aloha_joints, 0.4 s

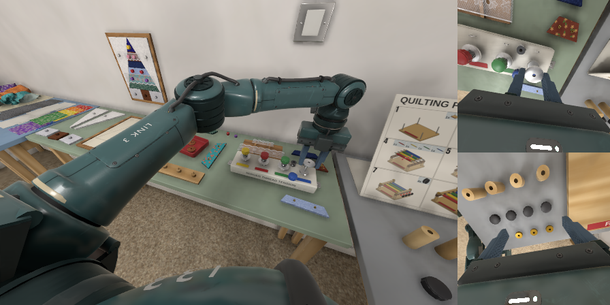R joints 25 114 -22 112 112 -86 11, 314 -475 141, 0 0 -100, 0 -100 0, 110. L joints 100 -6 -95 56 101 -90 63, 511 -80 89, 0 0 -100, 1 -100 0, 35. Torso joints 247. Base. Head 21 40. Camera 109 30 406, 72 27 -64, 35 -94 0
[1.740, -0.109, -1.661, 0.978, 1.768, -1.573, 1.092, 0.32, 0.431, 1.998, -0.380, 1.948, 1.961, -1.508, 0.194, 1.00, 0.247, 0.000, 0.000, 0.000, 0.359, 0.690]

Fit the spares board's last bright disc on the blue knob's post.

[1.729, -0.106, -1.665, 0.977, 1.761, -1.565, 1.087, 0.23, 0.431, 1.997, -0.380, 1.948, 1.960, -1.508, 0.195, 1.00, 0.247, 0.000, 0.000, 0.000, 0.359, 0.689]
